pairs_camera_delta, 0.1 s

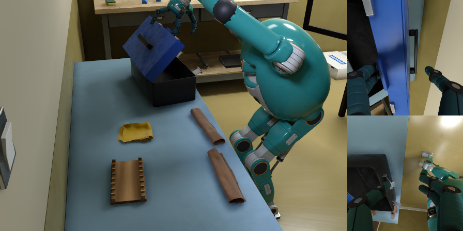R 65 -455 1924, 5 98 17, 93 -11 35, 60, tips 0 -40 146, 12 38 147, -12 37 147. L -56 -403 1651, -63 73 27, -75 -47 -47, 84, tips 0 51 146, 12 -50 146, -12 -50 147. Base. Camera 788, 0 -86 -51

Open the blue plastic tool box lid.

R: position x=+0 y=+0 z=+0 grip=+1 thumb thumb_x=+0 thumb_y=+0 thumb_z=+0 index index_x=+0 index_y=+0 index_z=+0 middle middle_x=+0 middle_y=+0 middle_z=+0 | L: position x=-3 y=+0 z=-2 rotation rx=-0.2 ry=+0.2 rz=-0.4 grip=-1 thumb thumb_x=+0 thumb_y=+0 thumb_z=+0 index index_x=+0 index_y=+2 index_z=+0 middle middle_x=+0 middle_y=+0 middle_z=+0 | base forward=+0 left=+0 turn_left=+0.0
